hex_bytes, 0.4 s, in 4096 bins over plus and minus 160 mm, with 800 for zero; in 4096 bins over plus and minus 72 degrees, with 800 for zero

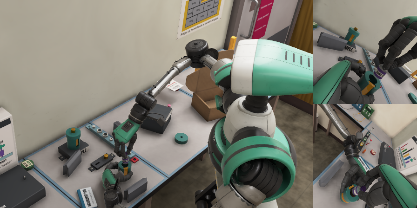R -16 1094 1176, -1 100 1, -69 0 -72, 7, tips 15 34 124, 24 55 125, 6 57 125, -11 43 56, -22 42 51. L -17 1181 1175, 56 30 77, 81 0 -59, 46, tips 15 -15 124, 24 -76 125, 6 -77 125, -10 -43 56, -22 -42 51. Base. Camera 1220, 6 58 81, 100 -9 0

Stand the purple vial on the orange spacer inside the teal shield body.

8017FD8967FE7DF800FFF800800800800800800800800800800800800800800800800800800800800800AAE800800800800800800800800800800800800800800800800800800
